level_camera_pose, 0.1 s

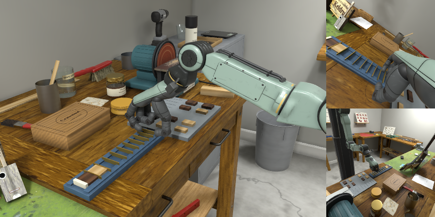R -50 420 763, -4 100 -7, -86 0 51, 25, tips 22 25 129, 22 87 131, 8 53 90, -13 48 79. Base. Camera 463, -1 41 91, 100 2 0
R488605441496600493414500551025t500500500i500500500m500500500r500500500 B500500500

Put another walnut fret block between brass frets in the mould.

R495605451497600495415500552026
